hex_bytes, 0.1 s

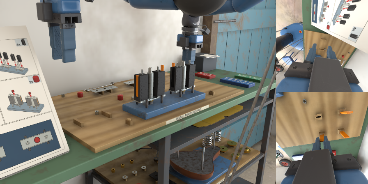R 208 233 1124, 0 100 -1, -68 0 74, 14. L -169 110 629, 0 100 1, -67 -1 74, 38. Base. Camera 311, 0 30 95, 100 -1 0

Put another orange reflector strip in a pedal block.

800800800800800800E35800800800800800800988800800800
